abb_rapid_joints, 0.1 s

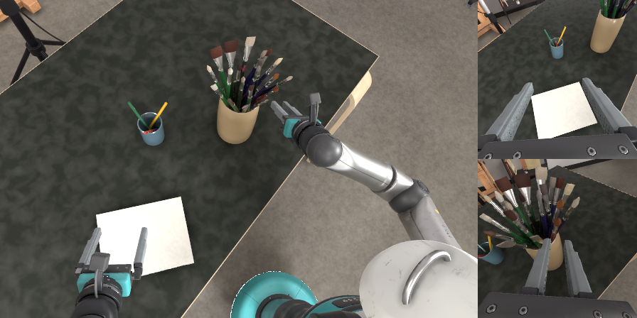R joints 61 11 -58 100 -164 88 67, 556 44 313, 80 13 -58, 2 -98 -19, 21. L joints -34 43 81 131 -92 89 -10, 267 436 347, 77 -8 -63, -11 -99 -1, 80. Torso joints 255. Camera 134 286 1068, 35 -14 -93, -13 -99 10
T_ROB_R: MoveAbsJ [61.4,11.3,-57.6,100.3,-163.8,88.2,67.0], vmax, fine, tool0;
T_ROB_R: g_MoveTo 20.7;
T_ROB_L: MoveAbsJ [-34.0,43.2,80.7,130.7,-92.2,88.9,-10.0], vmax, fine, tool0;
T_ROB_L: g_MoveTo 80.0;
Set_torso [255.4];

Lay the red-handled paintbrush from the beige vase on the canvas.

T_ROB_R: MoveAbsJ [61.1,10.7,-57.7,99.0,-164.4,87.3,67.4], vmax, fine, tool0;
